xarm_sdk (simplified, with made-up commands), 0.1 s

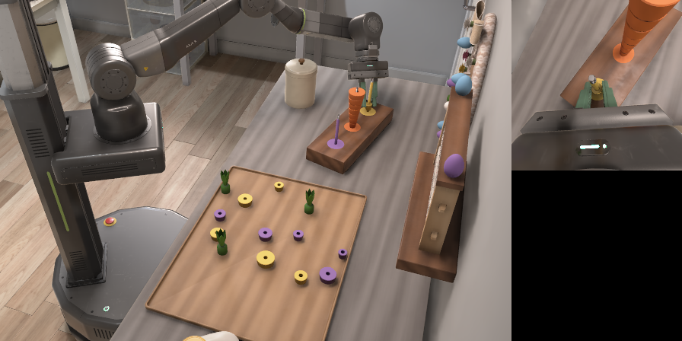R 788 -39 74, -6 -57 -82, -99 10 0, 19. Base. Camera 229 -1293 934, 13 76 -64, 98 -18 -1
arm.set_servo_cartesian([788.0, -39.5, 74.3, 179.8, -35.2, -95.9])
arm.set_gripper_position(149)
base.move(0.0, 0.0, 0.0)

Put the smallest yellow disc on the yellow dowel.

arm.set_servo_cartesian([787.8, -39.4, 67.0, 180.0, -35.2, -96.0])
arm.set_gripper_position(4)
base.move(-0.1, 0.1, 0.0)
